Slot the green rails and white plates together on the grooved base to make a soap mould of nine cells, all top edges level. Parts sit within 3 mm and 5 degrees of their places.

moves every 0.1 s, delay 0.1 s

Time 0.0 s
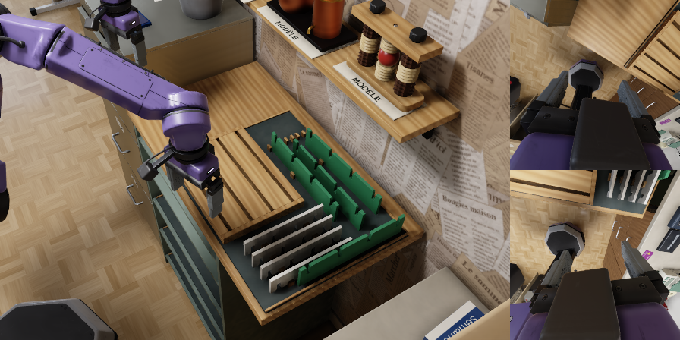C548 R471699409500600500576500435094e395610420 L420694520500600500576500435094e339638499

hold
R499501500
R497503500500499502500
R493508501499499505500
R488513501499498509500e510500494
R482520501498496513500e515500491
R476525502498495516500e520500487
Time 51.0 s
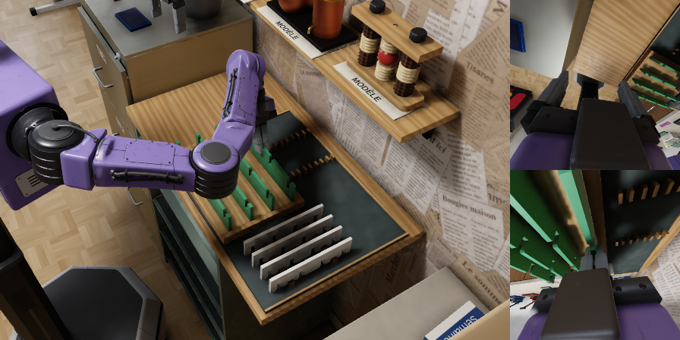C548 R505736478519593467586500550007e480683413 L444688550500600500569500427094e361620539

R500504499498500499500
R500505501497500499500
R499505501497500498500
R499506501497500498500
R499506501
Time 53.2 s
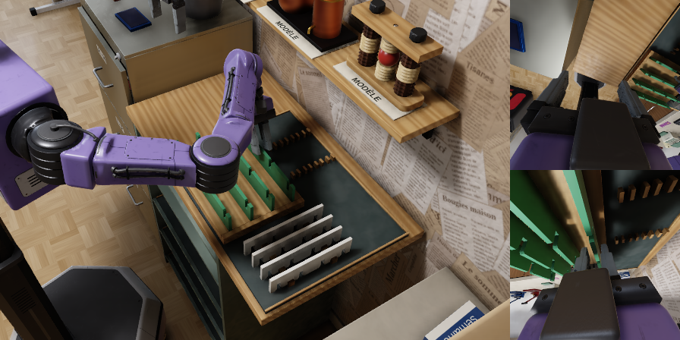C548 R505733478521590463587500549023e481680416 L444688550500600500569500427094e361620539

R503474483504514502500
R504481477505519502500
R505487474505522502500
R505493471506524502500
R505496471506525502500
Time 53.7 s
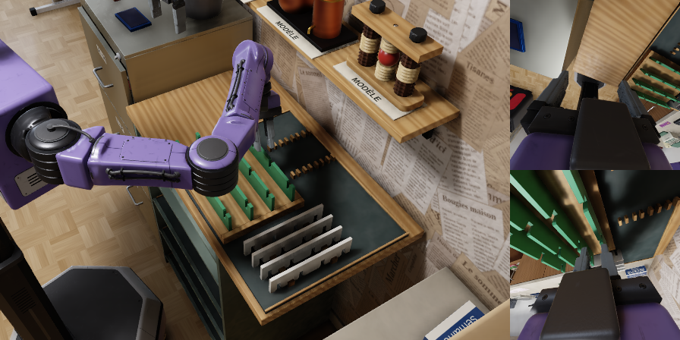C548 R506726470510593465596500527023e480675408 L444688550500600500569500427094e361620539

R506498471507525502500
R506499471507525501500
R506500471507525501500e493501471
R506501471507525500500e492502470
R507501472507525500500e491502471
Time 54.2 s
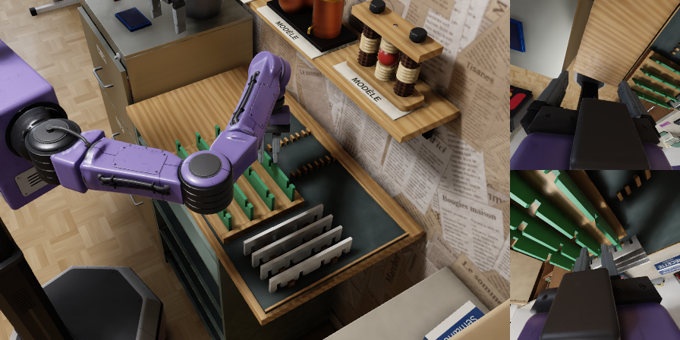C548 R508725459498596473600500494023e478674396 L443688550500600500569500427094e361620539

R507501472507525499500e490500470
R507500472506525499500e489499470
R507500472506525498500e487499470
R508500472506524498500e486499471
R508500472506524497500e485499471
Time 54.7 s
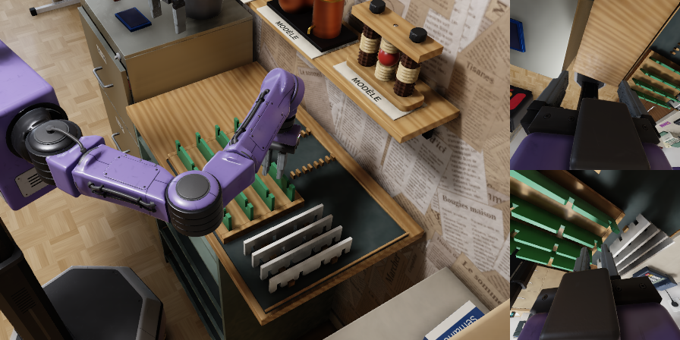C548 R511726448493598483592500461023e473674384 L443688550500600500569500427094e361621539

R508500472506524497500e484500472
R508500472506525496500
R509501472506525496500
R509503471505525496500
R509507472505524496500
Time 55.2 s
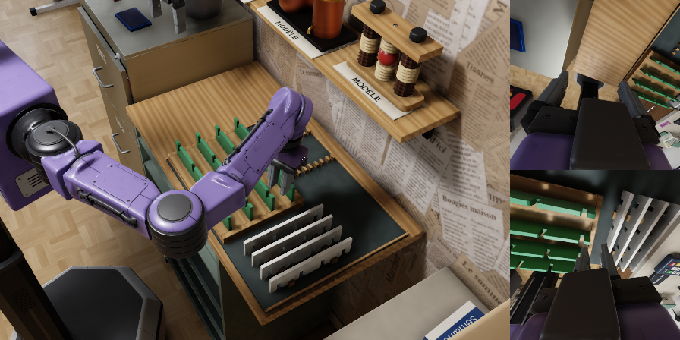C548 R514726437494600493574500433023e467674374 L443688550500600500569500427094e361621539

R508511473504523495500
R507516476504520495500
R506520479503517496500
R505523485502513497500
R504524490501509498500
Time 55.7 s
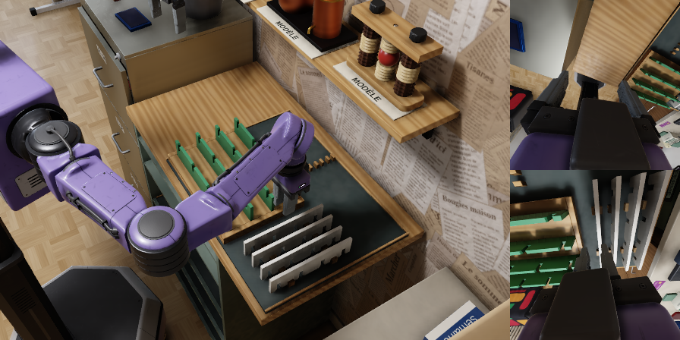C548 R517732428499600499554500416023e460674366 L443688550500600500569500427094e361621539

R502521495
R501516497
R500511499
R500507500
hold
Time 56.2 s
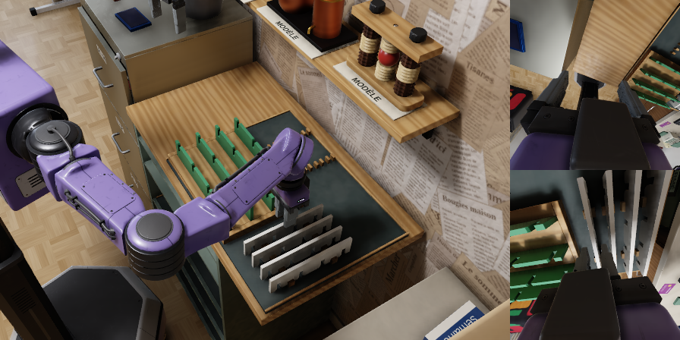C548 R517738426500600500550500414023e460675366 L444688550500600500569500427094e361621539

hold
hold
hold
R500507500
R499514500
R499520499
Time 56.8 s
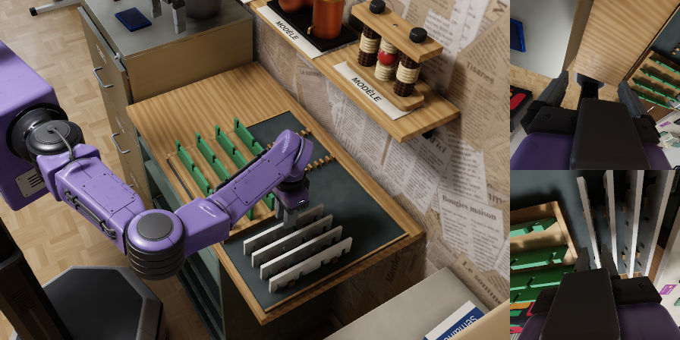C548 R517740426500600500550500414023e460675366 L443688550500600500569500427094e361621539

R500521499
R500517500
R500513500
R500507501501500499500
hold
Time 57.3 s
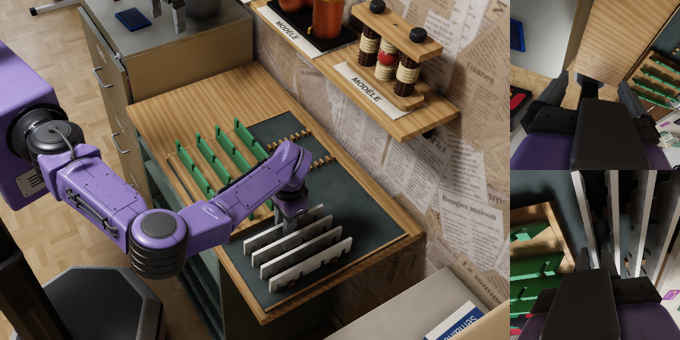C548 R517747426500600500550500414023e461675367 L444688550500600500569500427094e361621539

hold
R500500500500500500476
hold
hold
hold
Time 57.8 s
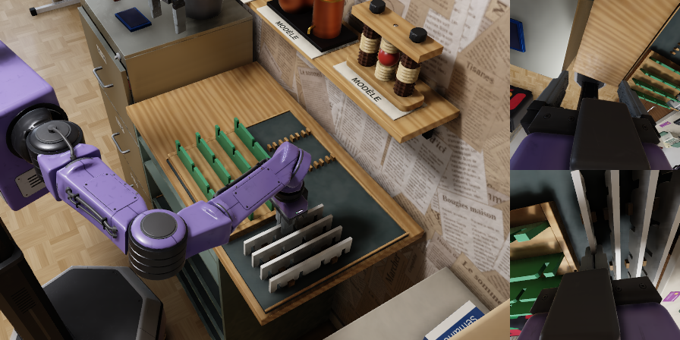C548 R517747426500600500550500414007e460675367 L443688550500600500569500427094e361621539

R500498500
R500491500
R499480500
R498463502
R496448504
R491440512
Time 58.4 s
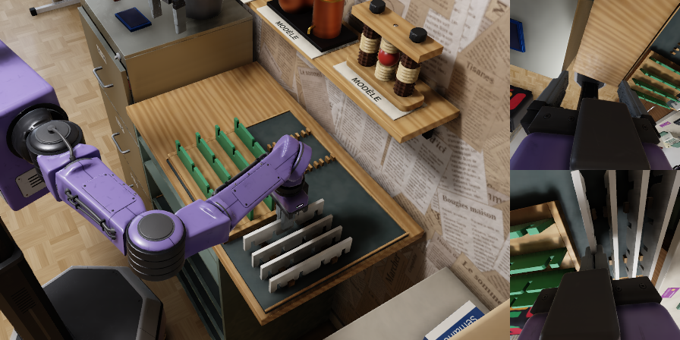C548 R517738427500600500550500414007e459675366 L444688550500600500569500427094e361621539

R484440522
R475447535
R468455546
R461467555
R458476559
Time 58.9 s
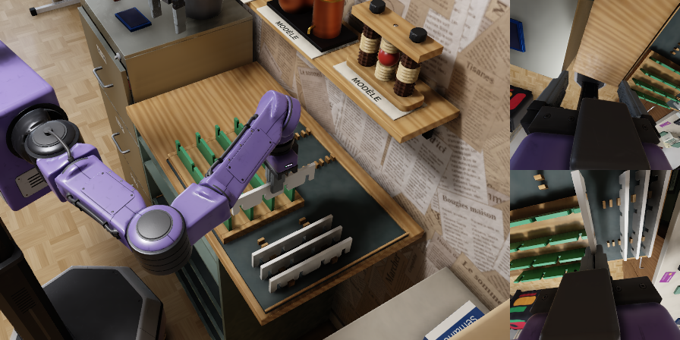C548 R508718440500600500550500414007e463673369 L444688550500600500569500427094e361621539

R456485562
R455491562e525497536
R454495563e525499541
R454499563e524500546
R454501564e523500551
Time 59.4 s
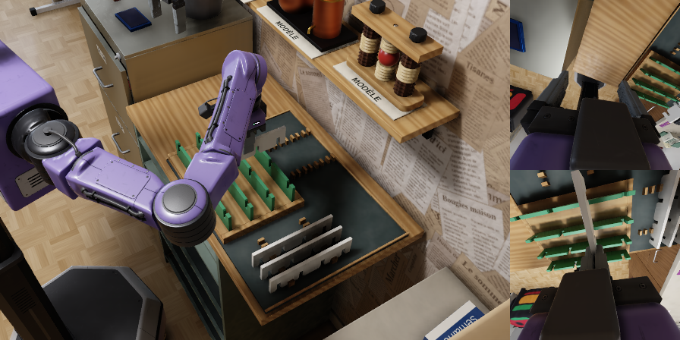C548 R491714464500600500550499414007e473672383 L444688550500600500569500427094e361621539

R454502563
R456504561
R459505556
R465507548e509499549
R472509539e506502539
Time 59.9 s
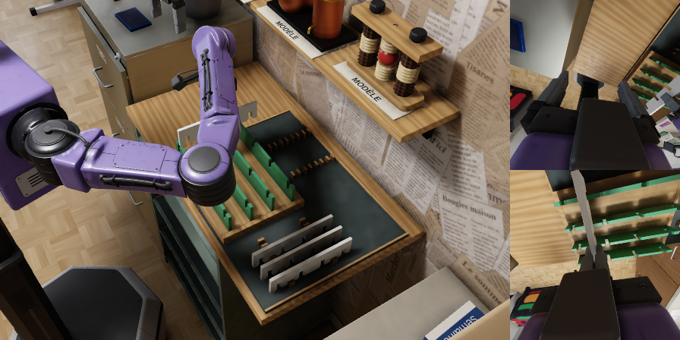C548 R475716487500600499550499414007e480671404 L443688550500600500569500427094e361621539

R481512526
R489513515
R496513507
R498512502
R500509501
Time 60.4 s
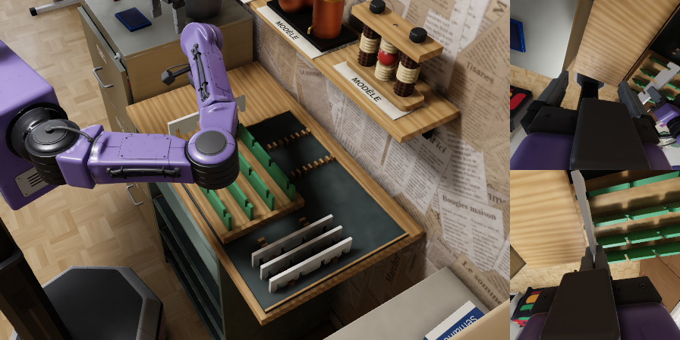C548 R471721494500600500550500414007e481673411 L444688550500600500569500427094e361620539

R500506500
R500503500
hold
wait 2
R500503500
R501506500
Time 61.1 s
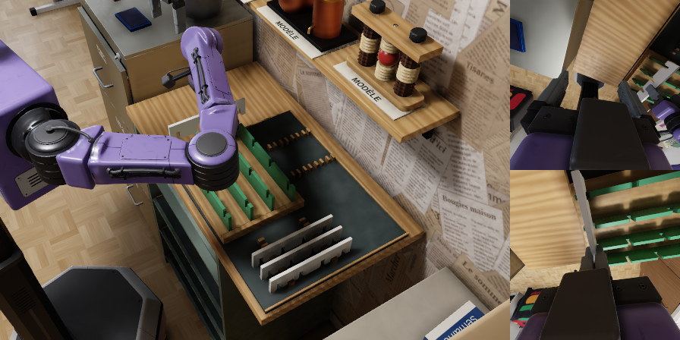C548 R470722494500600500550500414007e481673411 L444688550500600500569500427094e361621539

R501511500
R501513500
R500514500
R500513500
R500513500e500508499
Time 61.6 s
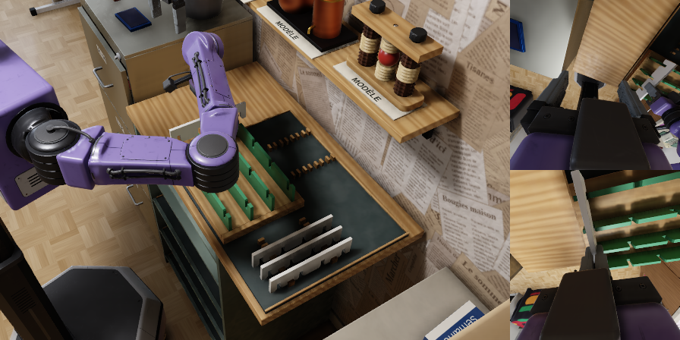C548 R471727494500600500550500414007e481675411 L444688550500600500569500427094e361621539

R500512500e500508499
R500512500e499509500
R500512500 Le500498500
R500513500
R499514500
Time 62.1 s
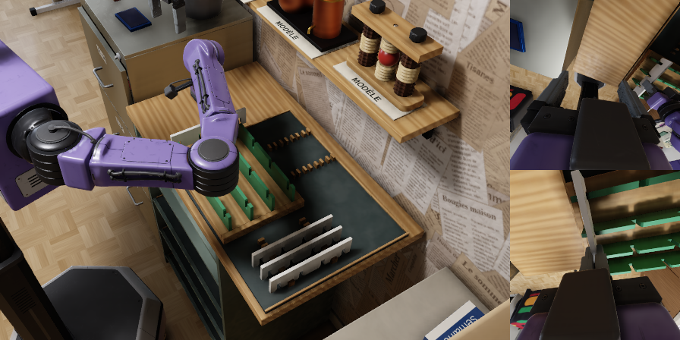C548 R471731495500600500550500414007e481678411 L444688550500600500569500427094e361620539

R500512500
R500512500
R500512500
R499512500
R500511500
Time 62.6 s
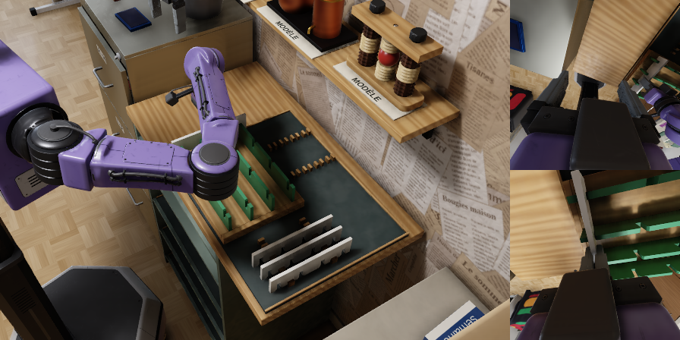C548 R471736495500600500550500414007e480681411 L444688550500600500569500427094e361621539

R500510500
R500508500
R500507500
R500506500
hold
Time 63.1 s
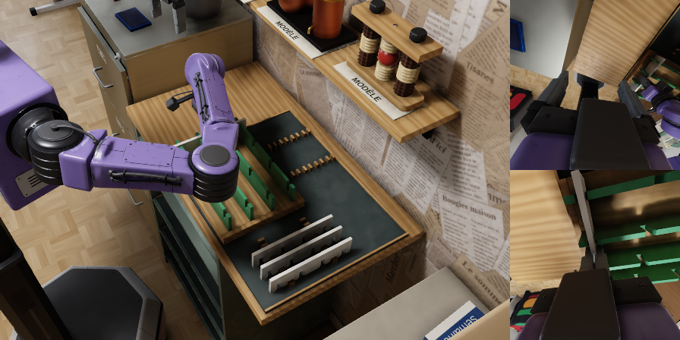C548 R471740495500600500550500414007e480682411 L444688550500600500569500427094e361621539

R499503500
hold
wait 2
R499502499500500500517
hold
R500500500
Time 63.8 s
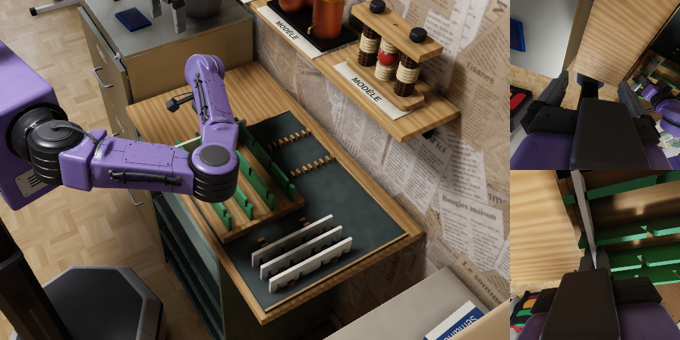C548 R471741494500600500551500414024e480682411 L443688550500600500569500427094e361621539

R500497500
R500489500
R500481500
R501474500
R502472497
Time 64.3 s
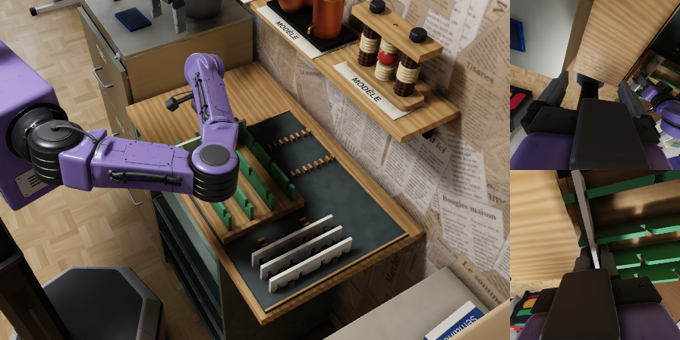C548 R471738494500600500550500414024e481680411 L444688550500600500569500427094e361621539

R507477489
R514484479e498494477
R525490464e495497463
R534494453e491499452 Le500500500
R540496443e486498444
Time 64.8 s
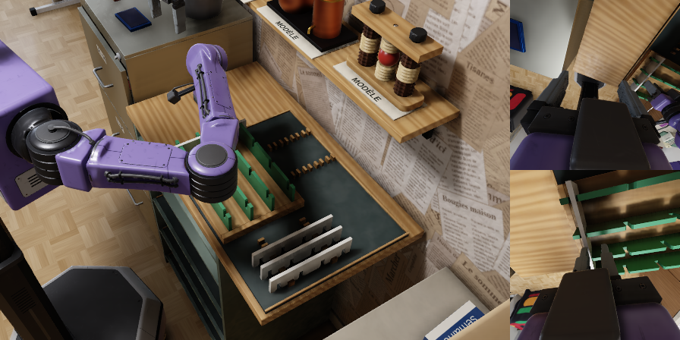C548 R475730488500600500551500414024e479677401 L443688550500600500569500427094e361621539

R543497438e482496443
R544499436e478496444
R544499436
R544499436
R545500436
